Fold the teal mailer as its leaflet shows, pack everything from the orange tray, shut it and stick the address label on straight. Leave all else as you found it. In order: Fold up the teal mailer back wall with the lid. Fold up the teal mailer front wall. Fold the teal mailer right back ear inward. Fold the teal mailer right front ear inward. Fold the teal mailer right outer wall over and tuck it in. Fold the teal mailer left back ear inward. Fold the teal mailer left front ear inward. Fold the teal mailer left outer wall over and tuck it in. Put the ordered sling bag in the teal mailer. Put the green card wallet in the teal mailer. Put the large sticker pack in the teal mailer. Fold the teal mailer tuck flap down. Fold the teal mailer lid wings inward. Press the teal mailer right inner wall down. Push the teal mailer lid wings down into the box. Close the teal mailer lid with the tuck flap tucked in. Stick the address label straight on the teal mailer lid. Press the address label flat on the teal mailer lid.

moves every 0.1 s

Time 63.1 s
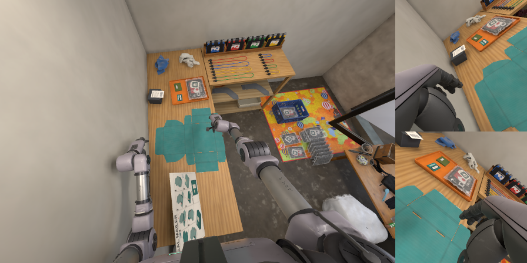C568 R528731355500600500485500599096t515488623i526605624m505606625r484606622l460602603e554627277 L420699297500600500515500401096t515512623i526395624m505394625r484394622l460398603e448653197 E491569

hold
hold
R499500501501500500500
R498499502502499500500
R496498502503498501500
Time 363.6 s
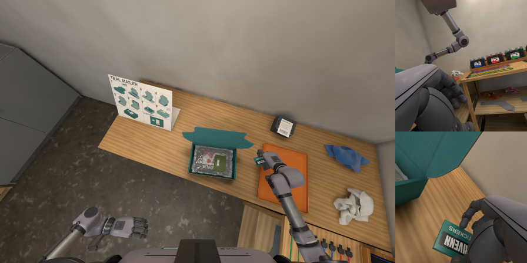C569 R591699279501600502483498598027t515518609i523576610m505544564r488542557l472539552e596634175 L429693190556575465417553483030t515476624i523430625m505431625r487431622l467429609e375603164 E500569

R469493491499481501500
R469494491499481500500
R469495491500482500500
R469496492499482501500
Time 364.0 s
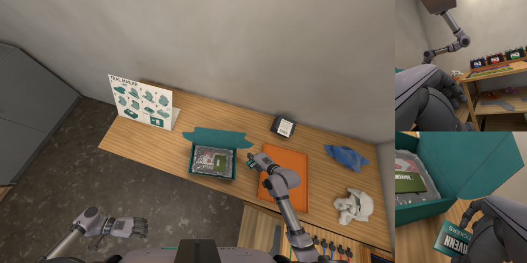C569 R577696275500600502457498590027t515518609i524576610m505544564r488542557l472539552e592636173 L429693190556576465417553483030t515476624i523430625m505431625r487431622l467429609e375603164 E500569

R470497493499481501500
R470497495499481501500
R470498495499481501500
R470498496499482501500
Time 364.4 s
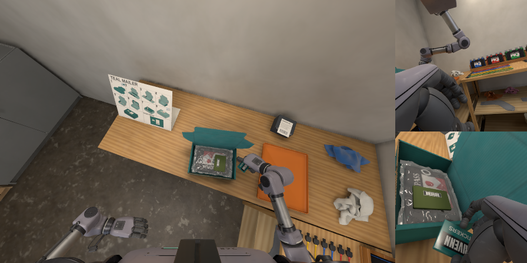C569 R565695272500600501435499576027t515518609i523576610m505544564r488542557l472539552e584640175 L429693190556576466417553483030t515476624i523430625m505431625r487431622l467429609e375603164 E500569

R470498498499482501500
R469499499499482501500
R470499500499482500500
R470499501498482500500
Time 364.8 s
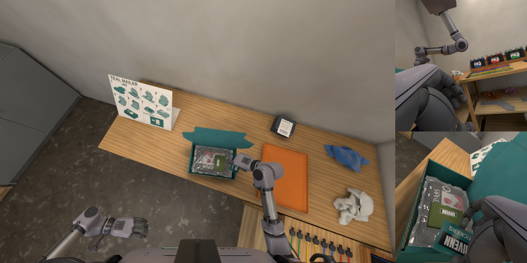C569 R552695272499600500417499556027t515518609i523576610m505544564r488542557l472539552e570646180 L429693190556576466417553483030t515476624i523430625m505431625r487431622l467429609e375603164 E500569

R469500503498481501500
R470500505499481501500
R471500507499482500500
R471503508499483500500
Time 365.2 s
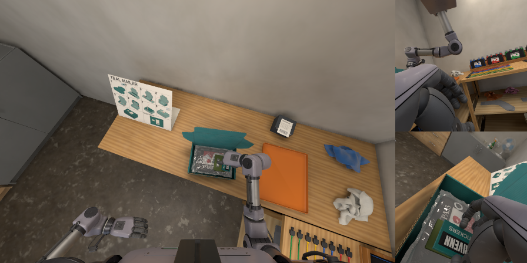C569 R537695274499600498404500527027t515518609i524576610m505544564r488542557l472539552e553651191 L429693190556576466417553483030t515476624i523430625m505431625r487431622l467429609e375603164 E500569

R474509508499485500500
R486521504499491500500
R495531501
R501528499
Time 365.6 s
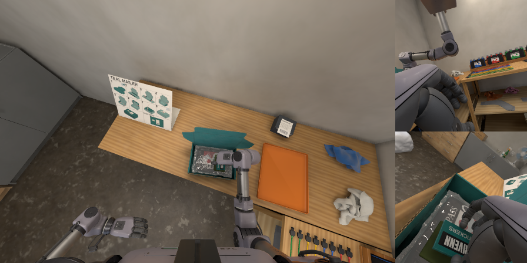C569 R532705275499600496401500516027t515518609i524576610m505544564r488542557l472539552e544651198 L429693190556576466417553483030t515476624i523430625m505431625r487431622l467429609e375603164 E500569

R501519500
R500509501
hold
hold
hold
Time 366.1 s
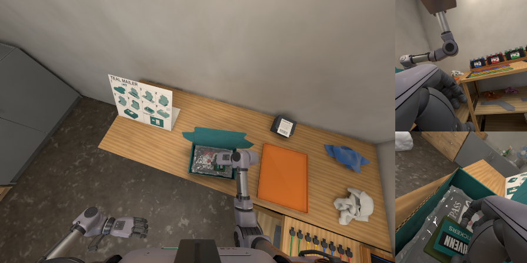C569 R532708276499600497401500517027t515518609i524576610m505544564r488542557l472539552e545651198 L429693190556576466417553483030t515476624i523430625m505431625r487431622l467429609e375603164 E500569

Rt500502500i500497499
Rt499500500i500499500
Rt500499500i500501500
hold
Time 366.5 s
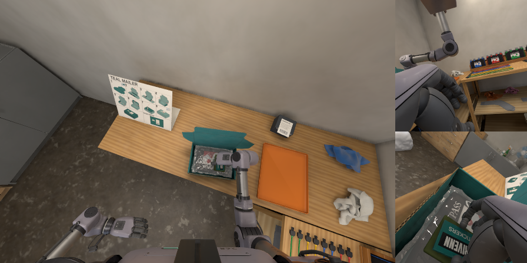C569 R532708276499600497401500517028t515517609i524576610m505544564r488542557l472539552e545651198 L429693190556576466417553483030t515476624i523430625m505431625r487431622l467429609e375603164 E500569

Rt500498500i500502500
Rt500495503i500505503m500499505r500499504l500499503
Rt500493507i500505507m500499507r500499505l500499505
Rt500493509i500505508m500499507r500499506l500499505
Ri500505506m500500505r500499505l500499504
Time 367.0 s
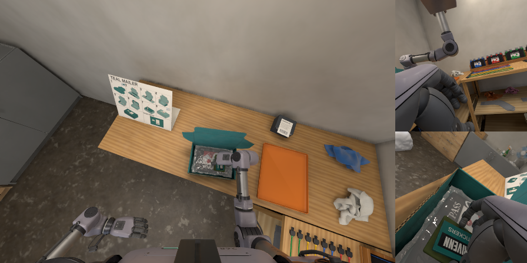C569 R532708276499600497401500517037t515510616i524581617m505543571r489541562l473538557e545651198 L429693190556576466417553483030t515476624i523430625m505431625r487431622l467429609e375603164 E500569

Ri500505504
Rt500499501i500505503
Ri500504502
R500502499
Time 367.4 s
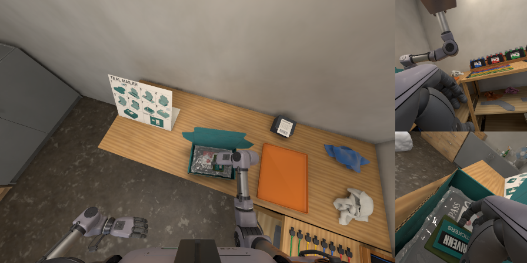C569 R532708276499600497401499517041t515508619i524586621m505543574r489540566l473537559e545651198 L429693190556576466417553483030t515476624i523430625m505431625r487431622l467429609e375603164 E500569

R500500499
R500499499
R499498499
R500497500
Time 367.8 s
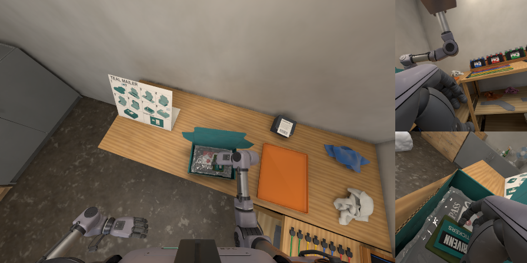C569 R532707275499600497401500517043t515508619i524587621m505543574r489540566l473537559e545651198 L429693190556576466417553483030t515476624i523430625m505431625r487431622l467429609e375603164 E500569

R500496501i500499499
R500493501i500498499
R500488500
R500482499
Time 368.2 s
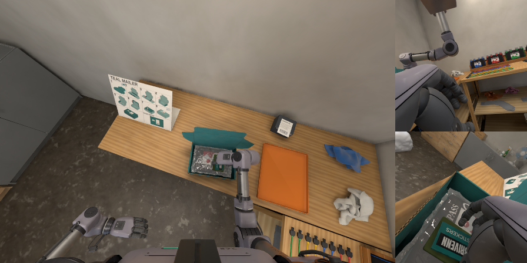C569 R532704275499600497401500517042t515508619i524586621m505543574r489540566l473537559e545651198 L429693190556576466417553483030t515476624i523430625m505431625r487431622l467429609e375603164 E500569

R500476500
R500474500
R500479501
R500487500
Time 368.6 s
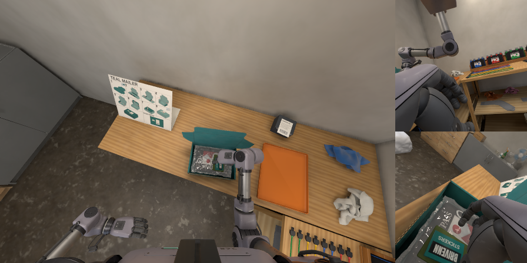C569 R532694275499600497401500517042t515508619i524586621m505543574r489540566l473537559e543651198 L429693190556575466417553483030t515476624i523430625m505431625r487431622l467429609e375603164 E500569

R500494500
hold
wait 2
Rt500499500i500501500m500500501
Rt500495503i500505503m500501512r500499505l500500502
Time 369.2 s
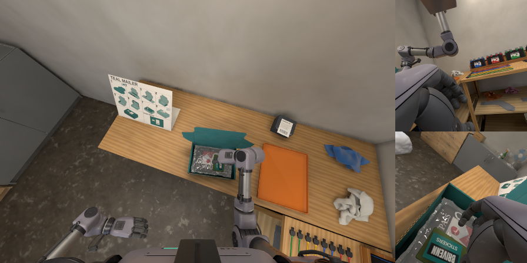C569 R532692275499600497401500517042t515507619i524586621m505543574r489540566l473537559e543651198 L429693190556576466417553483030t515476624i523430625m505431625r487431622l467429609e375603164 E500569

Rt500489505i501513505m500511532r500502526l501497514
Rt500485504i501516503m500540546r498529551l499510539
Rt501487501i501509501m500559535r496557548l492543546
Ri500503500m500549515r495556525l487563526
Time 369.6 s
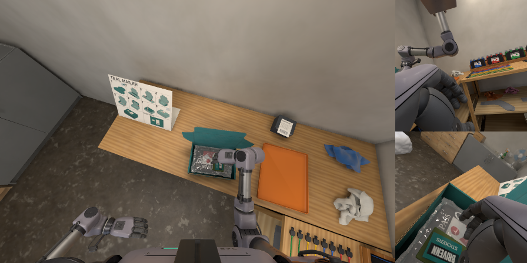C569 R532692275499600497401500517085t515491624i526603625m505581623r487567619l471550601e543651198 L429693190556576466417553483030t515476624i523430625m505431625r487431622l467429609e375603164 E500569

Rt500496499i500503499m500522501r497537503l490547504
Rm500508500r498517498l495524494
Rl498509496
Ri500501500l499505498
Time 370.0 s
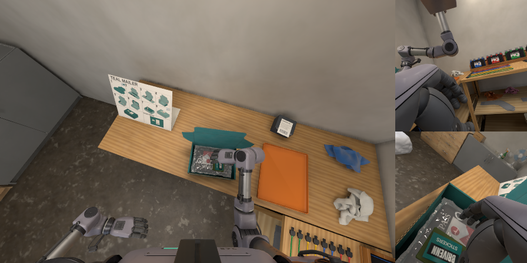C569 R532692275499600497401500517096t515488623i526605624m505606625r484606622l461600604e543651198 L429693190556576466417553483030t515476624i523430625m505431625r487431622l467429609e375603164 E500569

hold
hold
hold
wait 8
R500497495498502502500t500507502i499494502m500498500r500498500l500498501
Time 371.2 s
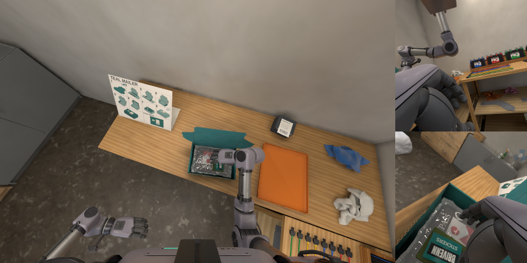C569 R532692275499600496401499517096t515488623i526606624m505606625r484606622l460602603e543651198 L429693190556576466417553483030t515476624i523430625m505431625r487431622l467429609e375603164 E500569

R500494489496504503500t500511502i499490502m500494500r501494500l501496502
R500491482494506505500t500513501i499488501m500491500r501491500l501494503
R499488478493508508500t500511500i499490500m500490500r501490500l501493503
R500486475492508509500t500509499i499492499m500490500r501490500
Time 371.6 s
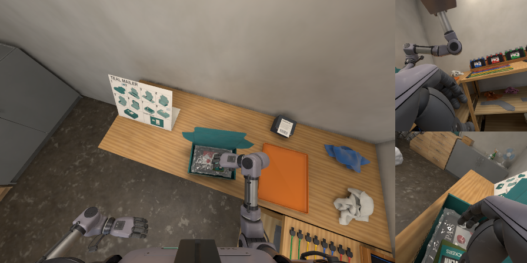C569 R531687267489599488404493527075t515503625i524591626m505595625r485595622l462595607e549651192 L429693190556575466417553483030t515476624i523430625m505431625r487431622l467429609e375603164 E500569

R500485473491509509500t500509500i499491500m500489500r501490500l501495502
R499485473491509509500t500510500i499490500m500489500r501490500l501494503
R499487475492508508500t500511500i499490500m500489500r501490500l502492502
R500490481493507507500t500511500i499490500m500490500r501489500l502490501
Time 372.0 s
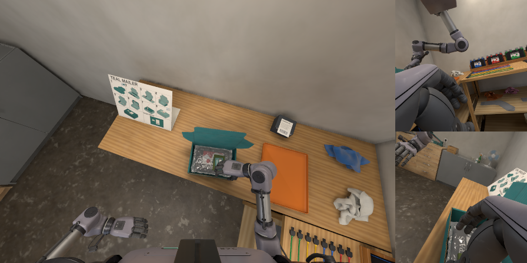C569 R531682257477595479409486539052t515514625i523580626m505583625r486583622l463588609e561648180 L429693190556575465417553483030t515476624i523430625m505431625r487431622l467429609e375603164 E500569

R500493487495505505500t500509500i499490500m500490500r501489500l502490500
R500496493t500503500i499494500m500493500r501490500l502491500
R499499498t500502500i500496500m500495500r500495500l502491500
R499500500500500501500t500503500m500495500r500497500l501495500
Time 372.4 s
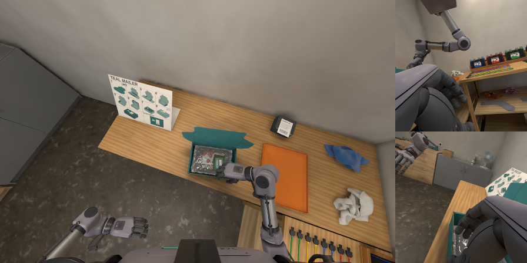C569 R530679253472593476411484544034t515522625i523570626m505572625r487571622l466573609e566646176 L429693190556576466417553483030t515476624i523430625m505431625r487431622l467429609e375603164 E500569

Rt500503499i500497499m500499499l501496500
Rt499500500i500499500m500499500l500499500
Rt500501500m500499500l500498500 B501500499
Ri500501500 B509496493
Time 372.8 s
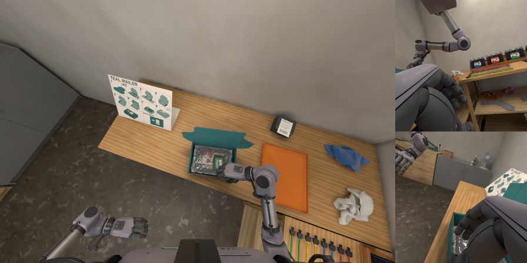C569 R530680253471593476412484544031t515524624i522569626m505570625r487570622l467571609e567646176 L429693190556575465417553483030t515476624i523430625m505431625r487431622l467429609e375603164 E500569

Rt500501500 B522489483
B536483473
B543480468
B542480468
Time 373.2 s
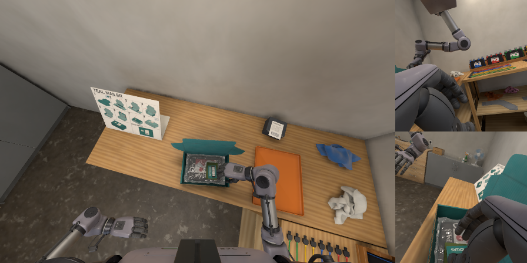C568 R534681260471593476412483544030t515524624i522569625m505569625r487570622l467570609e569648182 L432695198556576465417553483030t515476624i523430625m505431625r487431622l467429609e377605169 E500569

B533484474
B518492486
hold
R498501497
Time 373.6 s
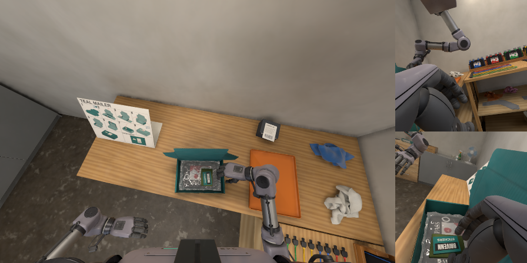C569 R533685252471593476411484543030t515524624i522569625m505569625r487570622l467570609e570651176 L432699189556576466417553482030t515476624i523430625m505431625r487431622l467429609e378609163 E500569

hold
hold
hold
hold
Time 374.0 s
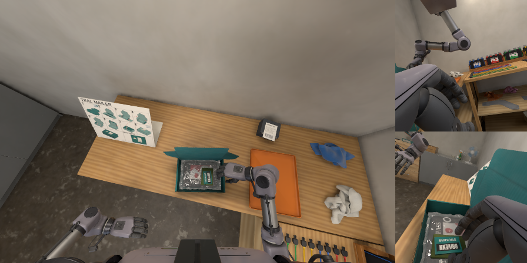C569 R536685252471593476411484543030t515524624i522569625m505569625r487570622l467570609e573651175 L435698189556576466417553483030t515476624i523430625m505431625r487431622l467429609e381608163 E500569

R500493499499502503500 L503495509497498500500
R500485499497504506500 L506489520494495499500
R503478500495506509500 L509482532491492498500
R504474500494508512500 L509477540488490498500
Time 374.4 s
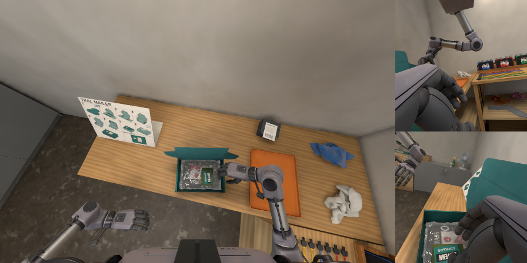C569 R536677252460588474417477550030t515524624i522569625m505569625r487570622l467570609e583648175 L438692199560571463420552470030t515476624i523430625m505431625r487431622l467429609e379607167 E500569

R507471502493510513500 L509474545486488498500
R510472505492510514500 L509474545486488497500
R512473508492510514500 L508474546487489497500
R514475510492511513500 L507474546487489497500
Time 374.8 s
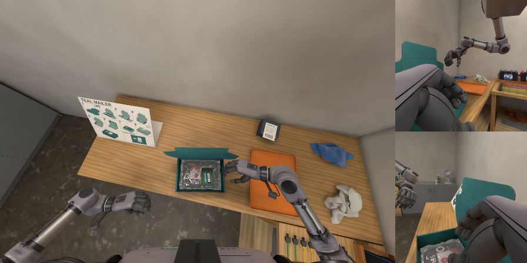C569 R540664254440575471430469565030t515524624i522569625m505569625r487570622l467570609e613632177 L442680219569560460429546447030t515476624i523430625m505431625r487431622l467429609e373605176 E500569

R515477512491511513500 L506474546487488497500
R517480514491510513500 L506474546487488497500
R518482518490510512500 L507475546487489497500
R518483520489511511500 L509475547487489497500
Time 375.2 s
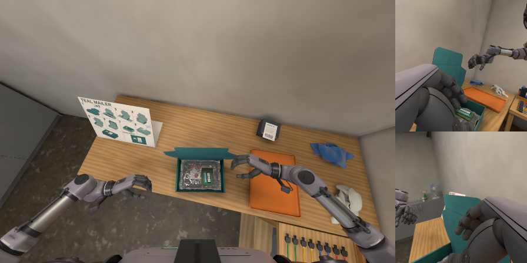C569 R547655261424558472447469579030t515524624i522569625m505569625r487570622l467570609e633611188 L445668239578549461441536428030t515476624i523430625m505431625r487431622l467429609e370604185 E500569

R517485521489511511500 L510475546487488496500
R515487521489511511500 L511476546486488496500
R511489521488510510500 L513477545486488496500
R509491522487509510500 L517478546486488496500
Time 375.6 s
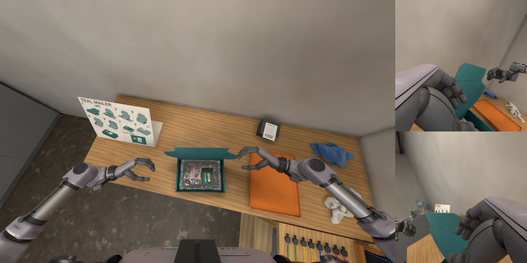C569 R552649270412542477465477591030t515524624i522569625m505569625r487570622l467570609e638603194 L451657259586537466456522413030t515476624i523430625m505431625r487431622l467429609e371608189 E500569

R503494522487509510500 L522480544487488496500
R498497520487509508500 L526483541487488496500
R491499518486509507500 L529486538487488496500
R486500517486508506500 L533488535487488496500
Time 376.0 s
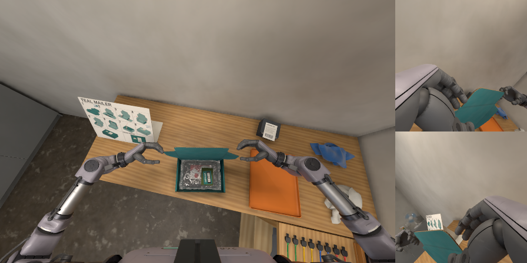C569 R550647279405526481479493598030t515524624i522569625m505569625r487570622l467570609e633614193 L462650277593525474472506404030t515476624i523430625m505431625r487431622l467429609e382625190 E500569

R484501513489507505500 L530491527490490496500
R486502508492505504500 L523495518493493498500
R492501503 L512499509497496499500
R497500501499501500500 L504500503499498500500
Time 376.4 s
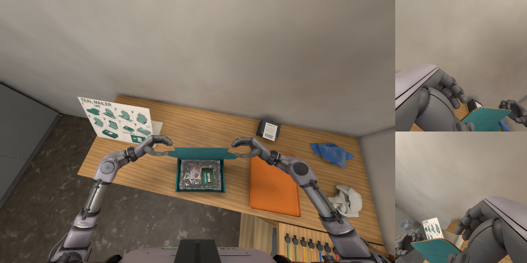C569 R545647282403520485485502599030t515524624i522569625m505569625r487570622l467570609e623627189 L470648284596520480480498402030t515476624i523430625m505431625r487431622l467429609e400641190 E500569

hold
hold
R493500501 L506500500
R486500502 L513500501
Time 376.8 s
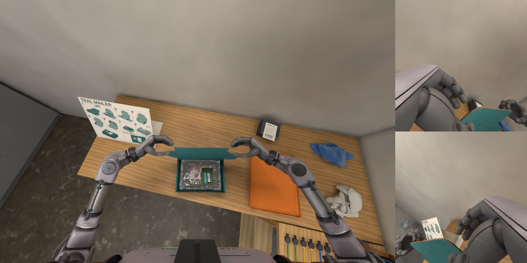C569 R543648283403520485485502599030t515524624i522569625m505569625r487570622l467570609e621628188 L472648284596520480480498402030t515476624i523430625m505431625r487431622l467429609e402642189 E500569

R482500502 L518500501500499500500
R481500502 L519500501
R482500502499499500500 L518500500
R484500503 L515500500
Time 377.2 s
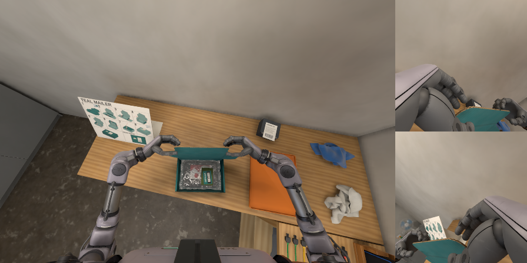C569 R535648283403520484484503599030t515524624i522569625m505569625r487570622l467570609e607640187 L480648284596520481481498402030t515476624i523430625m505431625r487431622l467429609e417650188 E500569

R491500502 L509500501
hold
hold
hold
Rt500503500i500497500m500497500r500496500l501497500 Lt500497500i500503500m500503500r500504500l501503500
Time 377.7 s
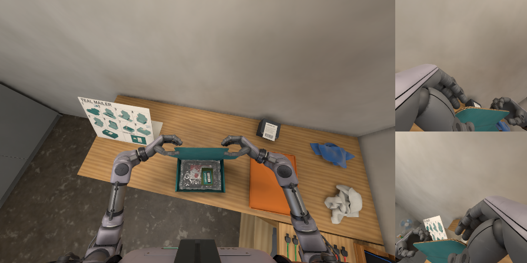C569 R534648284403520484484503599030t515524624i522569625m505569625r487570622l467570609e602643187 L481648284596521481481498402030t515476624i523430625m505431625r487431622l467429609e422651189 E500569

Rt500505500i500495500m500495500r500495500l501495500 Lt500496500i500505500m500505500r500505500l501505500
Rm500495500r500495500l501495500 Lr500505500l501505500
Rt500504500i500495500m500495500r500495500l501495500 Lt500497500i500505500m500505500r500505500l501505500
Rt500504500i500495500m500495500r500495500l501495500 Lt500497500i500505500m500505500r500505500l501505500
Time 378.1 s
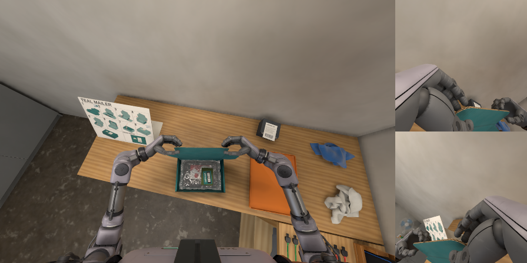C569 R534648284403520484484503599019t515529624i522564625m505563625r488564622l468565609e603643187 L481648284596521481481498402021t515472624i522436625m505436625r488437622l468435609e422651189 E500569

Rt500504500i500495500m500495500r500495500l501495500 Lt500497500i500505500m500505500r500505500l501505500
Rt500504500i500495500m500495500r500495500l501495500 Lt500497500i500505500m500505500r500505500l501505500
Rt500504500i500495500m500495500r500495500l501495500 Lt500496500i500505500m500505500r500505500l501505500
Rt500504500i499495500m500495500r500494500l501495500 Li500505500m500505500r500505500l501505500
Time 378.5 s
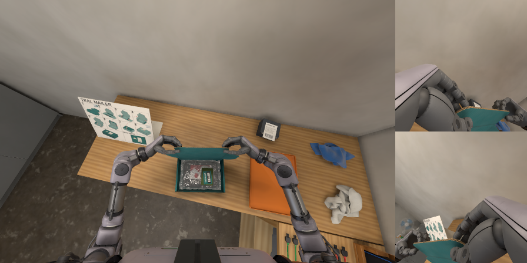C569 R534648284403520484484503599008t515534624i521557626m505557625r488557622l470558609e602643187 L481648284596521481481498402011t515468624i521442625m505443625r488443622l470442609e422651189 E500569

Rt500504500i499494500m500495500r501494500l501494500 Lt500496500i499505500m500505500r500506500l501505500
Rt500505500i499495500m500495500 Lt500496500i499506500m500505500l501505500
Rt500503500 Lt500496500
Rt501508497i500496498m500499499r500495500l501496500 Lt500496500m500500499
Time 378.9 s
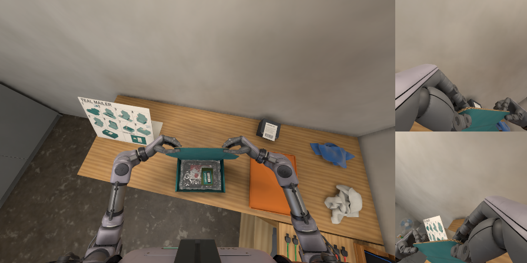C569 R534648284403520484484503599001t515536625i521552626m505552626r489552622l471552610e603643187 L481648285596521481481498402001t515464624i521448626m505448626r489449622l471448610e422651189 E500569

R499500500t502517493i499493496m500497497 Lt500496499i500504499m500502499r500503500l501503500
Rt503522490i499490495m500496497r500496498 Lt501488496i499508497m500504498r500504500l501504500
Rr500495498 Lt502481492i499512494m500506497r500504498
Rt502521492i499489496m500495498l500499500 Lt502480491i499512494r500504498
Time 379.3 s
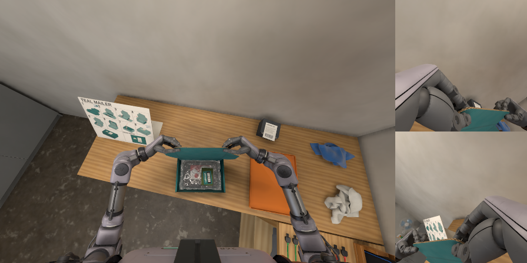C569 R534648284403520484484503599000t515539624i521552625m505552625r489550622l472549610e602643187 L481648285596521481481498402000t515463624i521449626m505449625r489451622l472451610e422651189 E500569

Rt502520492 Lt502479492i499513495m500506498
Rr500495498 Lr500503499
hold
hold
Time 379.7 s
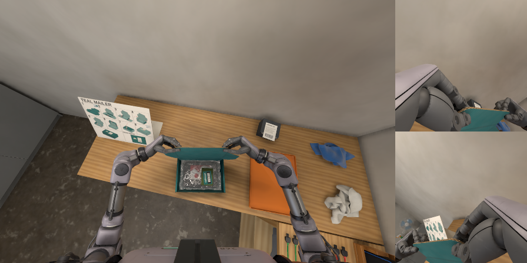C569 R534648284403520484484502599000t515538624i521552625m505551625r489549623l472548610e602643187 L481648285596521481481498402000t515463624i521449626m505450625r489451622l472452609e422651189 E500569

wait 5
R500500499502500500500 L500500499502500500500
R500499498506500500500 L500500497505500500500
R500499496510500499500 L500500496509500500500
R500500495513500499500 L500499495513500500500
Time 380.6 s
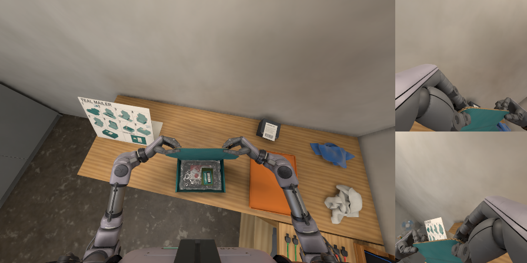C569 R534647283404522486484494599000t515538624i521552625m505551625r489549622l472548610e603642186 L481648284596522483481505402000t515463624i521449626m505450625r489452622l472452609e421651187 E500569

R500500494514500499500 L500500494515500501500
R500500494515500499500 L500500494515500501500
R500500494515499499500 L500500494515501501500
R500500495515499499500m500497499r500497498 L500501495516501501500
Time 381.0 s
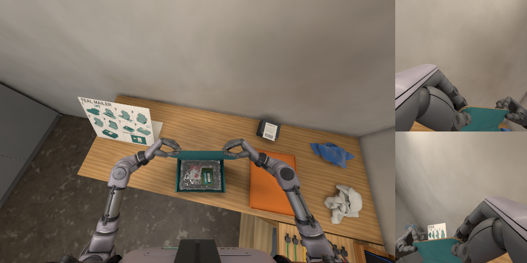C569 R534648281404526491484473595000t515539624i521553626m505550625r489547622l472548610e606640184 L481648281596527488481526405000t516462624i521448626m505451625r489453621l472452609e417649184 E500569

R500501496515500498500 L500501496516500501500
R500501496515500498500 L500501496515500501500
R499502496516500498500i499487494r500501500 L501502496515500501500i499515493m500503498r500501500
R499503497515500498500 L501503497515500502500
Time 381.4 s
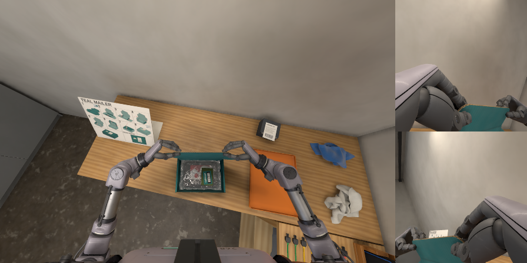C569 R534648279405530498483452586000t517539624i521554626m505550625r489545620l472548610e609638183 L481648280595530495481547414000t517462624i521447626m505452625r489454621l472452609e414647182 E500569

R500503497515500497500m500499499 L501504497515500502500
R499504497515500497500 L501505497515500502500
R499505498515500497500 L501506498516500502500
R499506498516501497500t498517493i499484494 L501506498516500502500t498482492m500502499r500501500
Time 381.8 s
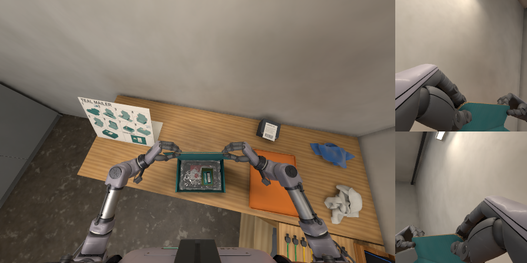C569 R534649279406533505482435574000t518541623i521556626m505550624r489546620l472548610e609638184 L481649279595532503480565427000t518460624i521445627m505451625r489455621l472452609e413646182 E500569

R499507498516501497500 L501507498515499503500
R499507498515501498500i499482493 L501508497515499503500
R499507498515500498500 L501508498515499502500t498483493i498519492
R499507499516500497500 L501508499516499502500
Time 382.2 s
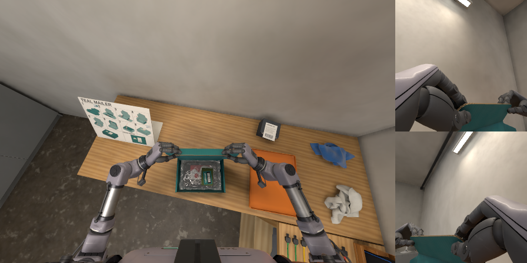C569 R534651278407533515481420558000t516540624i521554626m505551625r489547621l472548610e607639184 L481651279593533512479579443000t517460624i521446626m505450625r489454621l472452609e413647183 E500569

R499507499515501497500 L501508499515499502500
R499507499515501498500i499485494 L501508499515499502500m500504498r500502498
R499508499515501498500 L501508499515499502500
R499509500516502498500 L501509500516499502500
